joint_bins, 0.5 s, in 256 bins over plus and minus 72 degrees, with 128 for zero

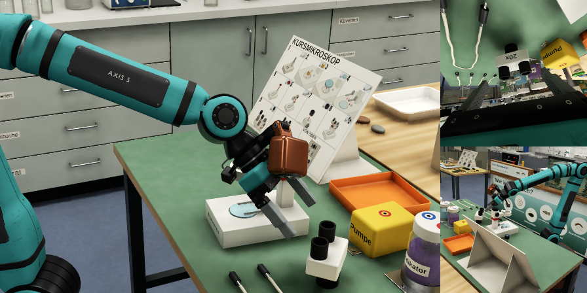R joints 50 -19 129 -32 30 45, 354 -447 132, 21 -68 -70, 95 30 0, 110. Camera -392 -940 685, 66 61 -43, 69 -73 1

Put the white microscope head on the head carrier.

129 130 129 126 125 130 255
